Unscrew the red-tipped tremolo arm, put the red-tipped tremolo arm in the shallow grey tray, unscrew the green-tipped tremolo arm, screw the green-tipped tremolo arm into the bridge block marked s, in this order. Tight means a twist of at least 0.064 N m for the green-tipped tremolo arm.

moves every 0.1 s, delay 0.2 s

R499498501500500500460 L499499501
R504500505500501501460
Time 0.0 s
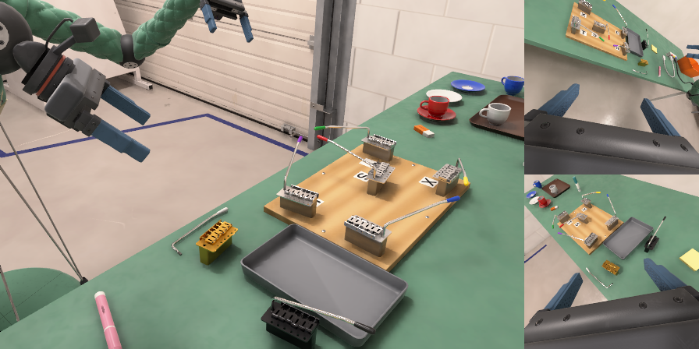C531 R458573396573567515520500402110e343617329 L480574548528561426425466443110e380612649

R512503510500501502460
R523507519500502503460
R533511526499504505460
R533511525499504505460
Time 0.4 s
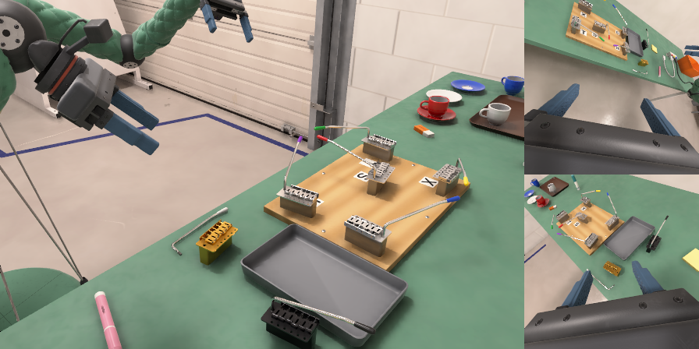C531 R462574399571569515519501402060e345614328 L480574548528561426425466443110e380612649

R526508521499503504469 L498498502
R520506517500502503500e526462492
R518505515500502502500e524468495 L497497501
R518505515500502502500e527480502 L498498500
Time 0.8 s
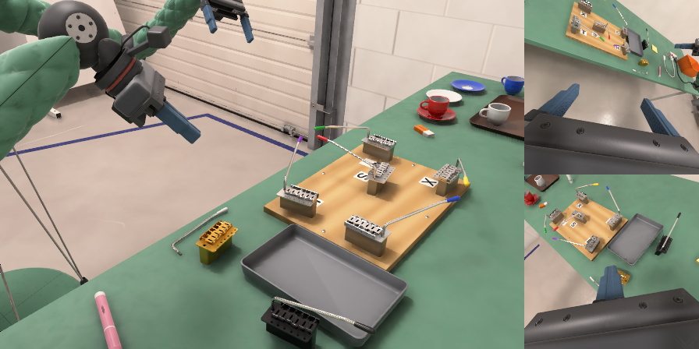C531 R475579409567574510514500401000e359597322 L480574548528561426425465443110e380612649

R519506516500502502500e531492509
R521506516500501502500e534508517
R521506516500501502500e534522522 L499499501
R523507519500502502500
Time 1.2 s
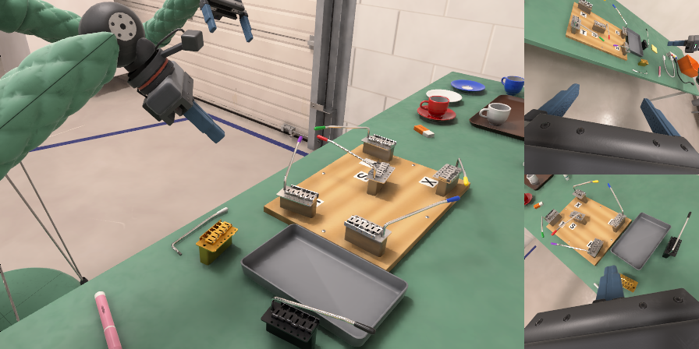C531 R483582415564576507511500401000e370587322 L480574548528561426425466443110e380612649

R530509525500502502500
R539512532500502503500
R544514535499502502500
R545514535499502502500
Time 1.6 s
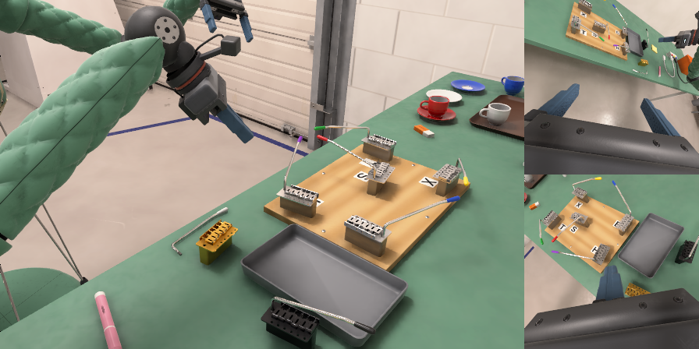C531 R496587424562579506508501400000e385596333 L480574548528561426425466443110e380612649

R545514534500502502500
R543513533500502501500
R542513533
R539512531500501501500
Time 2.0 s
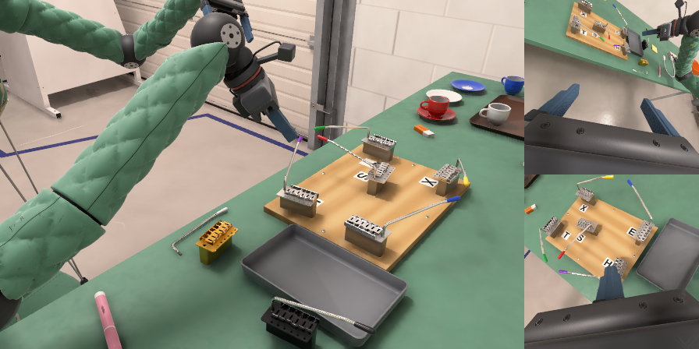C531 R516593438558581504505501400000e405606352 L480574549528561426425465443110e380612649

R531509523500501501500
R521506516500501500500
R510502507
R502499502
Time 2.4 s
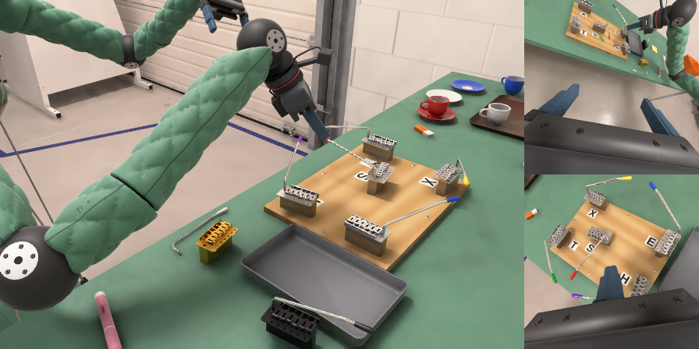C531 R531599450557582502504500400000e418609368 L480574549528561426425465443110e380612649

R499498500
hold
hold
hold
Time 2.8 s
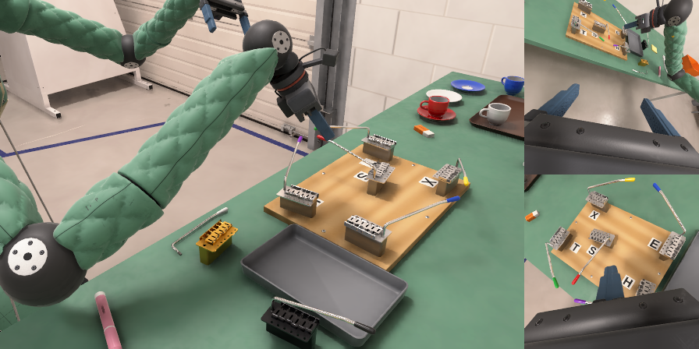C531 R533599451557582502504500400000e420609371 L479574549528561426425466443110e380612649

R498497500
hold
hold
hold
hold
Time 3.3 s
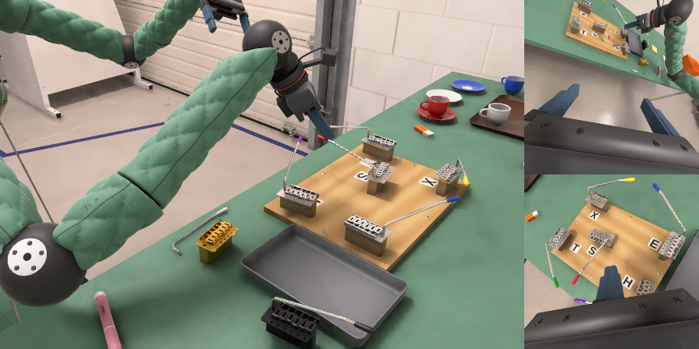C531 R533599451557582502504500400000e420609371 L480574548528561426425465443110e380612649

Re504491498
Re505479490
Re505473486
Re505473488
Re505473489
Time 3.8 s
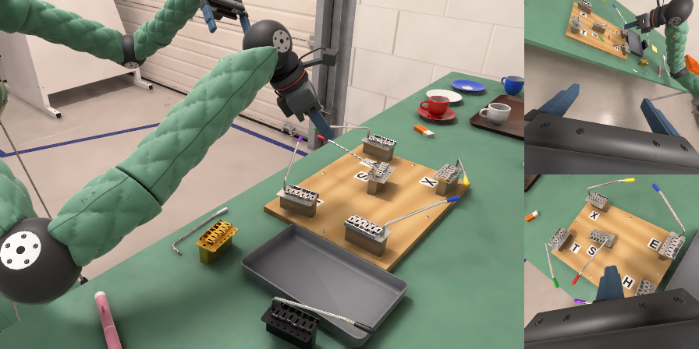C531 R533599451557582502503500400000e420605367 L480574548528561426425465443110e380612649

R498498500500500500500
Re504494501
R499498501
hold
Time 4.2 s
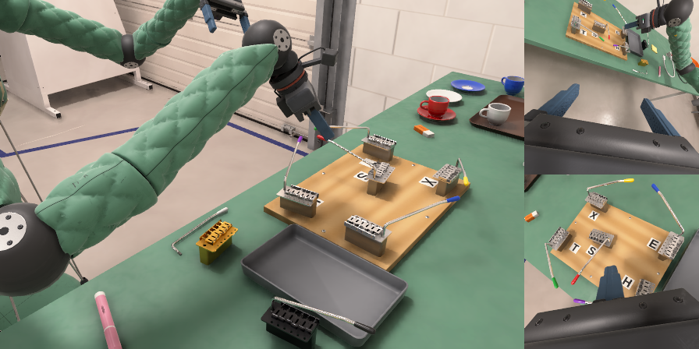C531 R533599451557582502503500400000e420594361 L480574548528561426425466443110e380612649

hold
R506502507500500502500
R516507514500500504500
R527512521500500506500
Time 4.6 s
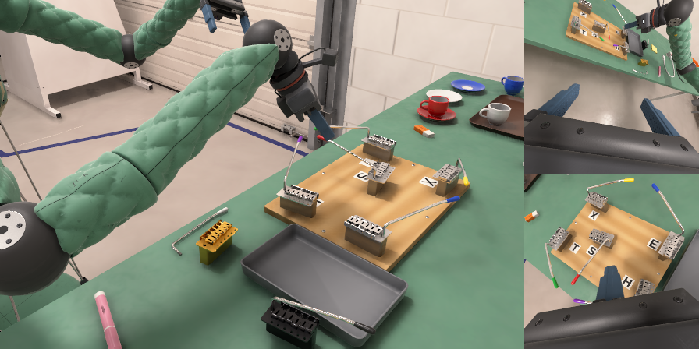C531 R533599451557582502503500400000e421593361 L480574548528561426425465443110e380612649

R535515526499500507500
R538516528499500507500
R535518526500500507500
R521523515500500505500
